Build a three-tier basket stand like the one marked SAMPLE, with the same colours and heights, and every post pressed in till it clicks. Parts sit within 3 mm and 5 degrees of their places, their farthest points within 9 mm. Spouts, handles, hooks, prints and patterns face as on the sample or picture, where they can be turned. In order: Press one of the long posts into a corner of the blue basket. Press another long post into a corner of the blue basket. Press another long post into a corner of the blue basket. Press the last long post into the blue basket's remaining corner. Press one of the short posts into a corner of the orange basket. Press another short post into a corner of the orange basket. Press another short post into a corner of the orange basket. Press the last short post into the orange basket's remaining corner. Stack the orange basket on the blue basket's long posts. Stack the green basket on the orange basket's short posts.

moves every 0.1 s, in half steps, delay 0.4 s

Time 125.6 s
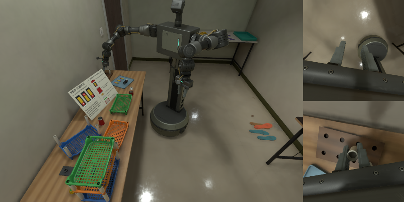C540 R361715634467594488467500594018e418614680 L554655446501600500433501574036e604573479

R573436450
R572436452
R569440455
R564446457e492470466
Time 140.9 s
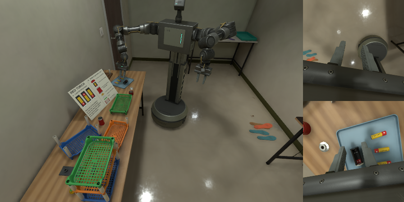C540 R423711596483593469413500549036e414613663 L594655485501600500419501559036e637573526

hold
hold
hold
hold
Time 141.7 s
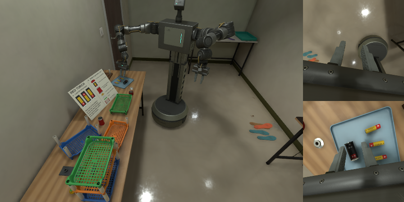C540 R422711600482594470414500551036e415613670 L591655486501600500420501561036e635573527

R490500512501500498500
R478500522503500497500
R460500540508500496500
R443498555510500495500
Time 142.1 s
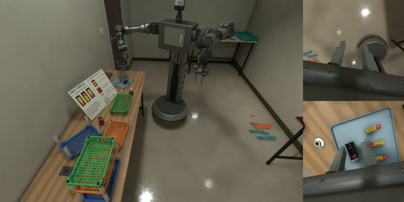C540 R422711600482594470414500551036e415613670 L591656486501600500421501561036e635573527

R430498568513500493500
R424496574513500493500
R423496576513502493500e500484546
R424494574513502493500
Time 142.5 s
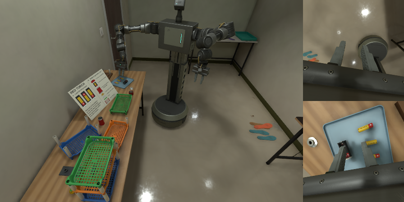C540 R417711606484595473414500551036e415613675 L591656486501600500421501561036e635573527

R424492574513500493500
R424490574513500492500
R423490576513500492500
R426494575515500492500
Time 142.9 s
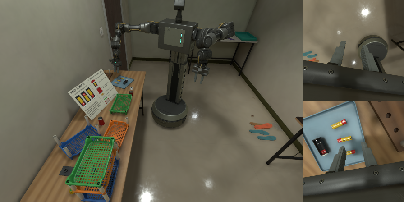C540 R401710621489598482414500551036e415611685 L591656486501600500420501561036e635574527

R431506571515500492500
R439516560514502494500
R460524540510502495500
R481526519508500496500
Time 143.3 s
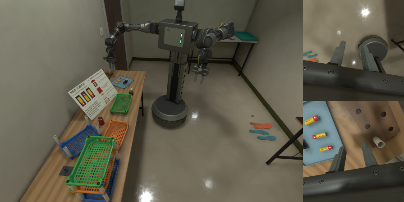C540 R385708637495599490414501551036e415609690 L591656486501600500420501561036e635574527

R496518507
hold
hold
hold
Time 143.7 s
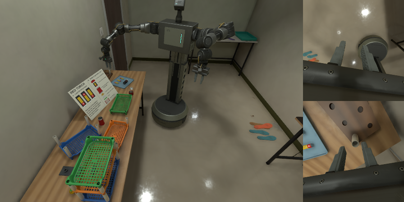C540 R375712648500600499414501552036e415612685 L591656486501600500420501561036e635574527

hold
R501514498
R501530498
R500550500
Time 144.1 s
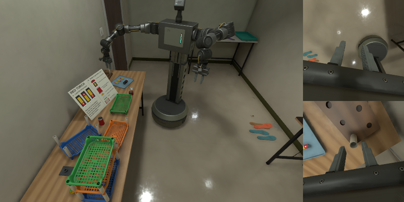C540 R375714648500600500414500552036e415613683 L591656486501600500420501561036e635574527

R500562500499500502500
R500556500
R500540500
R500520500
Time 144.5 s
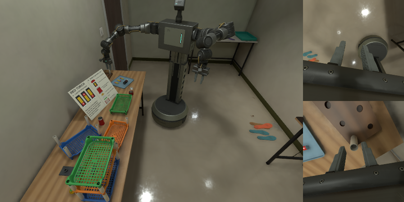C540 R375718648500600500414500552036e415615682 L591656486501600500420501561036e635574527

hold
hold
R502498501500500500464
hold
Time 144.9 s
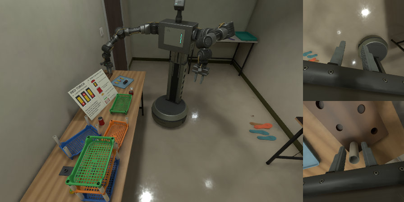C540 R374728648500600500414500552036e416621678 L591656486501600500420501561036e635574527

hold
hold
hold
hold
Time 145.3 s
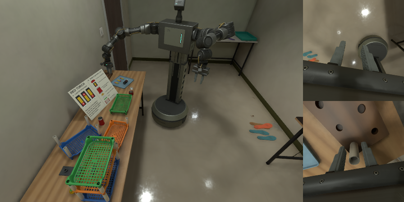C540 R375728648500600500414500552034e416622678 L591656486501600500420501561036e635574527

R500498500
R500486500
R500472500
R507452498
R518440491
R543442476
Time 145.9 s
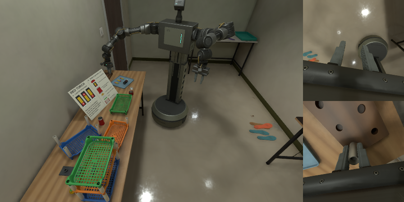C540 R375728648500600500414500552018e416622678 L591656486501600500420501561036e635574527

R569452461
R585464451e500474513
R590474447e499480497
R592484449
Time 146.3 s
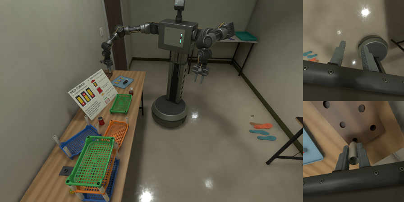C540 R376719647499600500414499552018e415616683 L591656486501600500421501561036e635574527

R592486449
R587486450
R579488456
R558492468
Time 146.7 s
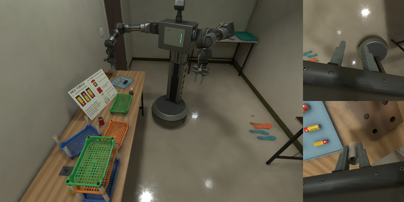C540 R392711638499600500414499552018e415611686 L591655486501600500420501561036e635573527

R536494478
R518498489
hold
hold
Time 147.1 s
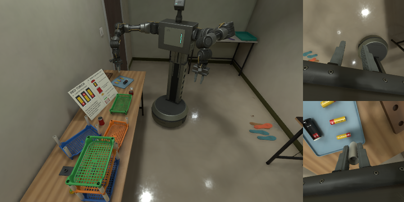C540 R410709628499600500414499552018e415611681 L591656486501600500420501561036e635574527

hold
hold
B500500505
B500500518
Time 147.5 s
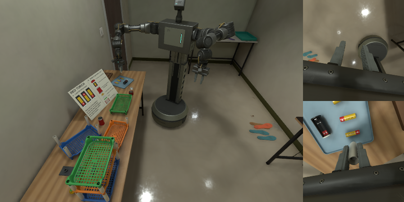C540 R415708625500600500414500552018e415611679 L591656486501600500421501561036e635574527

L502500501 B500500536
R503498497 B500500551
R506496495 L509502499 B499500559
B499500558
B500500551
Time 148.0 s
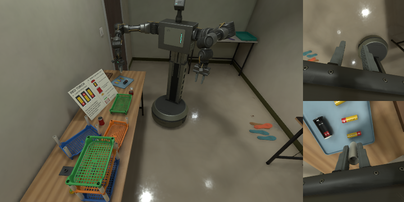C540 R415708622500600500413500550018e415611675 L595655486501600500419501559036e638574528

B500500536
L494498500 B499500517
R495502503 B502500505
R494502505 L494498500 B511500505
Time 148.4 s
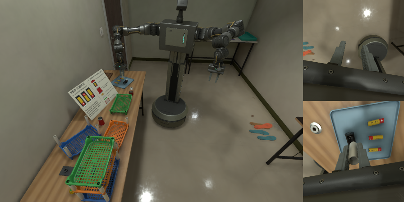C540 R425708595500600500406500534018e415611648 L625656492501600500410500544036e660574541

B522500508
B533500508
R503502490 B542500509
B550500514
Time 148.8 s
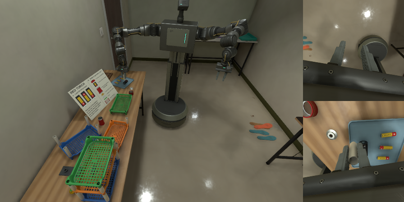C540 R430708584500600500404500527018e416611636 L637656496500600500407500538036e668574547

B556500518
B562500522
L503502499 B564500524
R503500497 B566500526
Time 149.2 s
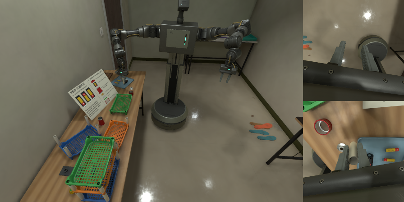C540 R431707564500600499403500523018e414611615 L642655486500600500406501533036e670574538

L503502499 B565501528
B562501528
B559500525
B553500522
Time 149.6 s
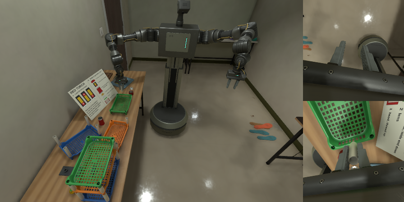C540 R432708528500600500401500516018e412611578 L648655465501600500404501527036e673574520

B546500522
B537500519
L501498504 B527500513
B517500509
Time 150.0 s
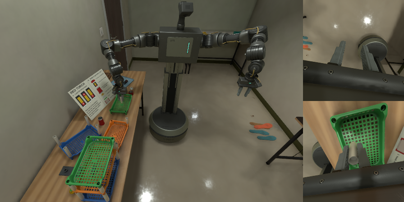C540 R438708489500600500400500508018e413611538 L658656444501600500402501519036e678574501

R498496508
hold
hold
hold
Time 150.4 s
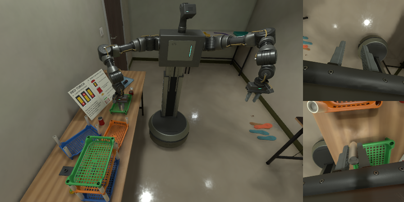C540 R443708465500600500400500503018e416611513 L665656432501600501401500514036e682574490

hold
L501502496
hold
hold
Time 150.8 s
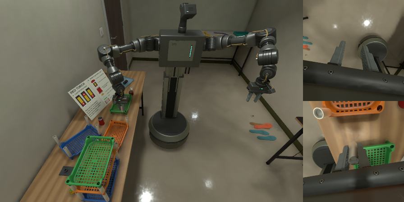C540 R443708464500600500400500502018e416611511 L665655432501600500401501513036e683574489

hold
hold
hold
R490502493
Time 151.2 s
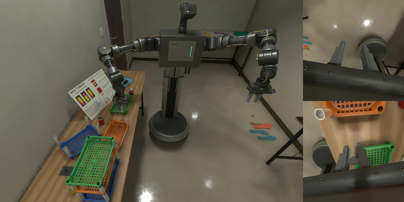C540 R443708464500600500400500502018e416611511 L666656431501600500401501513036e683574489

R476504484
R455510471
R436514459
R425516451
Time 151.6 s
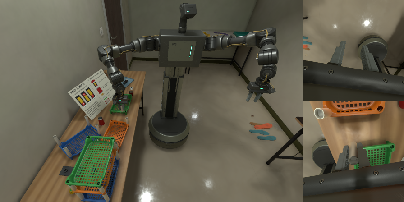C540 R443708464500600500400500502018e416611511 L666656431501600500401501513036e683574489

R427514452
R444510465
R465506478
R485502489
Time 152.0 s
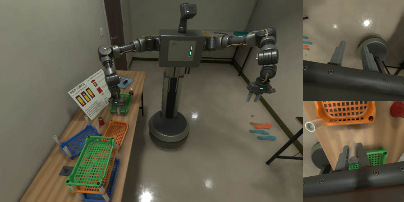C540 R434710458500600500400500502018e417612509 L666655432501600500401501513036e683574489

R495500496
hold
hold
R500514500
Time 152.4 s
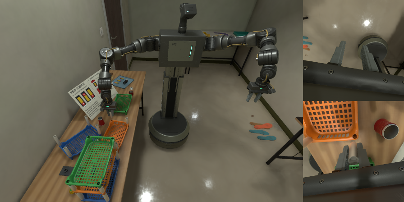C540 R423712451500600500400500502018e420614505 L666656431501600500401501513036e683574489

R501526498
R501534498
R501532498
R502526501
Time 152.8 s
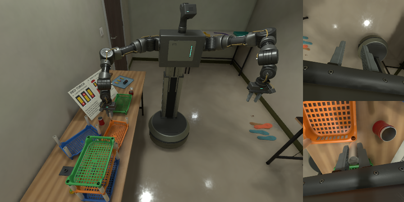C540 R422712450500600500400500502018e421614504 L666656431501600500401501513036e683574489

R500520500500500500500
R499520502e507504492
R499520502
R500522500
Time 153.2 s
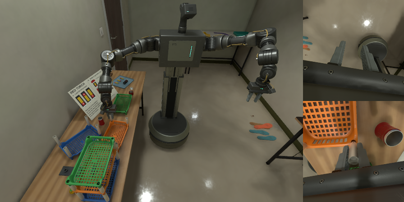C540 R422719450500600500400500502018e422617503 L666656431501600500401501513036e683574489

R500526500
R500528500
R500528500503500499500
hold
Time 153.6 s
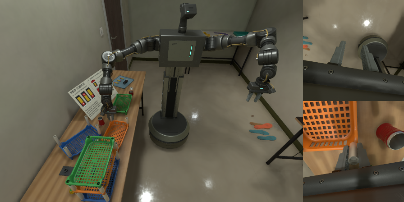C540 R422722450500600500400500502018e423619501 L666655432501600500401501513036e683573489

hold
hold
R499514502
R499502504500500500518
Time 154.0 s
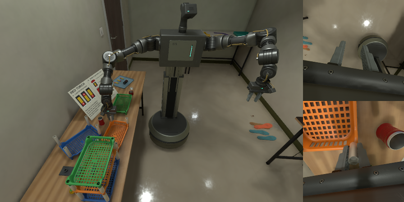C540 R422722450500600500400500502018e424619501 L666656432500600500401500513036e683574489

R499500504
hold
R501498503
R502494501
R500484500
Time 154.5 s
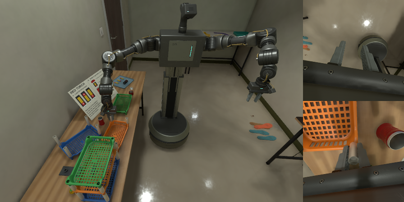C540 R422722450500600500400500502018e423619501 L666656432501600500401501513036e683574489

R500470500500500500494
R500446500
R500428500500498500500
R504438501500486506500
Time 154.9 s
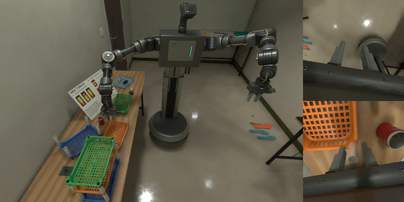C540 R422722450500600500400500502036e423619502 L666655432501600500401501513036e683573489

R510458503501472511500
R516478503500466515500
R518488504498466514500
R521492507498466514500e497486501
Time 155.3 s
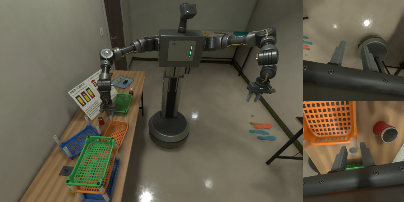C540 R422712450500600499400500501030e421613504 L666655431501600500401501513036e683573489

R523494507498466514500e498486499
R527496507496464513500e497490503
R529500507494466513500e497498503
R530504505491466514500e497498501
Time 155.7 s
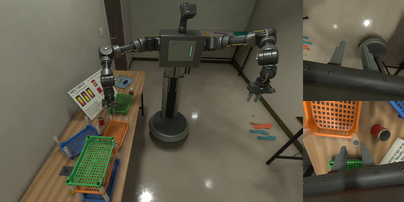C540 R425706451491600498403490480030e420609505 L666656431501600500401501513036e683574489

R528510505492466512500
R524516503492464512500
R522522503492466512500
R516522501491466510500
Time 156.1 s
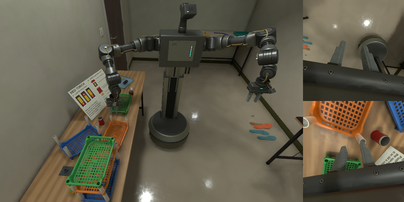C540 R430705452482598491412480457030e419607506 L666655432501600500401501513036e683574489

R513522500491466510500
R509522499489466509500
R507522498487466508500
R507524498487464508500
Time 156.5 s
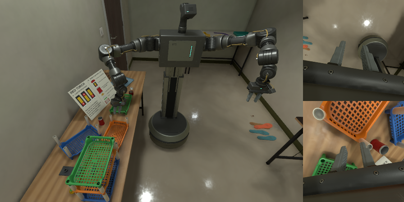C540 R435708453477595480428469438030e419609506 L666656432501600500401501513036e683574489

R507526498487464507500
R508528496486464506500e481528540
R505528497486466506500e480528542
R503528497486468504500
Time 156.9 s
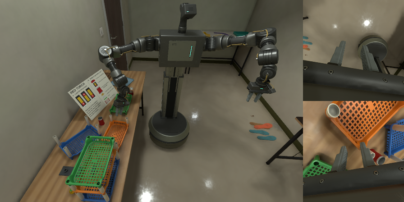C540 R437713452477592467447460425030e417612510 L666656431501600500401501513036e683574489

R503526497487470502500
R503520497489476501500
R503512499493484502500
R501506498
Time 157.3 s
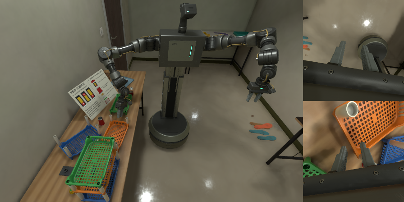C540 R439718452482587454470450419030e413617517 L666656431501600500401501513036e683573489

R500502500498498499500
hold
hold
R500500500
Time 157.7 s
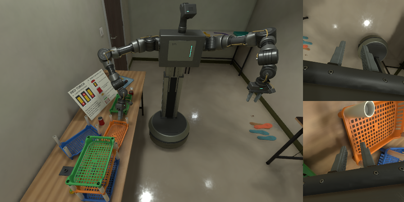C540 R439723451489583445484444419030e412620522 L666656432501600500401501513036e683573489

R501504498
R500510494
R498520487
R498530480
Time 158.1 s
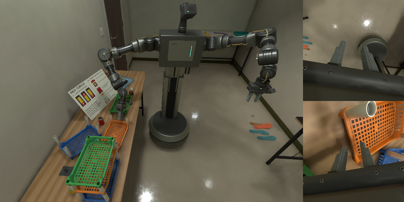C540 R439723451490582444485443419030e411621522 L666656432501600500401501513036e683573489

R498532480
R497526484
R499516491
hold
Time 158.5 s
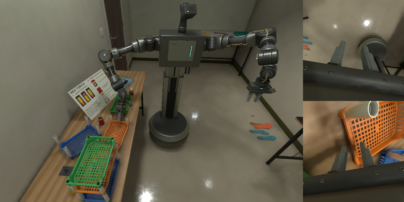C540 R439726449490582444485443419030e412622521 L666656432501600500401501513036e683573489

hold
hold
R500498500500500500470
hold
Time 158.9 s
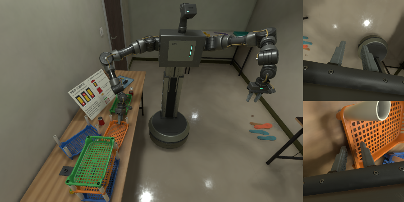C540 R439731446490583444485444419030e415625517 L666656431501600500401501513036e683573489

hold
R500500500
hold
hold
R500494500
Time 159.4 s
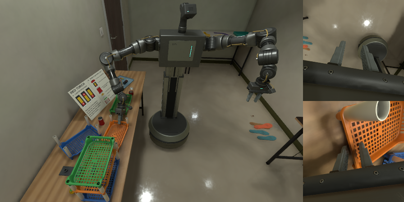C540 R439731446490583444485444419018e415625517 L666656431501600500401501513036e683573489

R500482500
R501462498
R500446500
R499432502
R500422500
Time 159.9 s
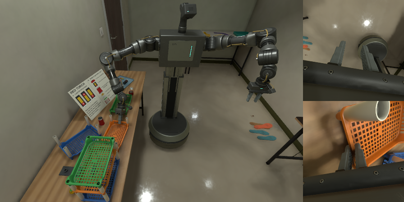C540 R439730446490583445485444419009e415625517 L666656431501600500401501513036e683573489

R500414500
R501406498
R500402500
R500404500
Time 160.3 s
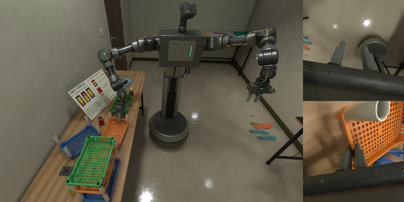C540 R438720446490583445485444419009e412620521 L666656431501600500401501513036e683573489

R500420500
R501444498
R501468498
hold
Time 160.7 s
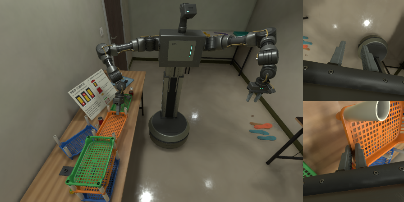C540 R438702446490583445485444419009e409613527 L666656431501600500401501513036e683573489

hold
hold
hold
B500500499
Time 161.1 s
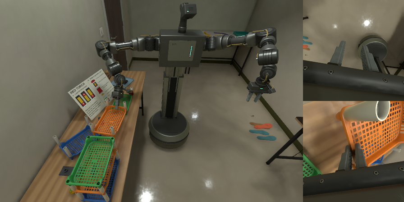C540 R438689446490583445485444419009e408609530 L666656432501600500401501513036e683573489

B500500489
B500500471
R497500501 L496498499 B500500455
R492500504 B500500449
B500500454
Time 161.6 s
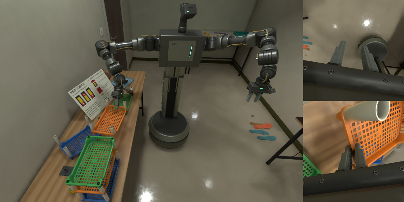C540 R438689446490583445485444419009e408609530 L666656431501600500401501513036e683573489

L499500502 B500500468
R507496498 B500500487
R510496495 L510504501
hold
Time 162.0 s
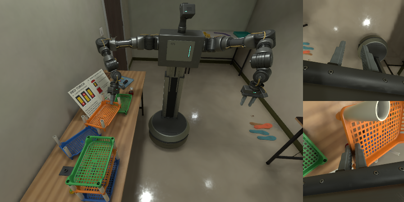C540 R424689462484583446476444421009e403609548 L648656420501600500403500524036e672573475

hold
hold
L497496501
R499498502497500501500
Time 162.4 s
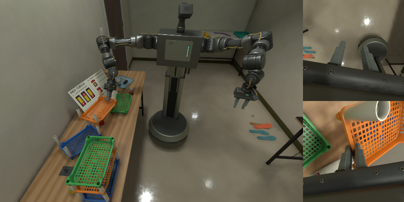C540 R417689470481583447471444423009e402609558 L638656416501600500405501530036e665573469

hold
hold
hold
R498500499
